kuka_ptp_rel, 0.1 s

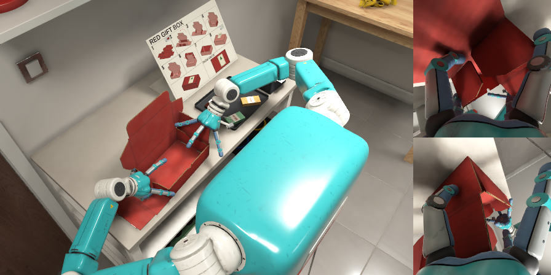R joints 55 60 -62 121 88 -46 -35, 387 -96 968, 7 68 -73, -20 72 66, 119, tips 0 -59 124, 98 0 107, 0 73 123, -99 0 106. L joints 44 53 -54 111 -88 51 53, 406 97 925, 2 -73 -69, 100 3 0, 126, tips 0 93 110, 46 0 122, 0 -77 122, -84 0 117. Torso joints 482. Base. Camera -148 447 1901, 43 -48 -76, -76 -65 -2

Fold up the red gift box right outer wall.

R: PTP_REL {A1 -3.39, A2 0.67, A3 2.35, A4 -0.86, A5 5.36, A6 2.10, A7 -7.52}
R: GRIP(113.9)
R: SET_thumb({thumb_x 0.0, thumb_y -8.6, thumb_z -1.2})
